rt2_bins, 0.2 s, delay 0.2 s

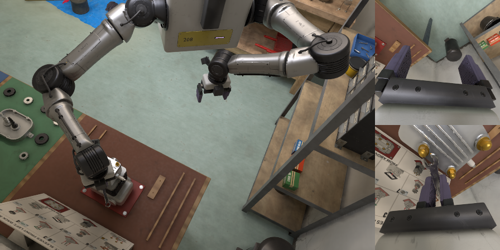R 505 -432 246, -1 0 -100, -18 98 0, 12. L 250 12 319, 0 0 -100, 0 100 0, 94. Base. Camera 877 -327 1164, -50 21 -84, 22 97 12

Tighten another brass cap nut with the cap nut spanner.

0 126 127 128 128 128 128 255 128 128 128 128 128 128 0 128 128 128
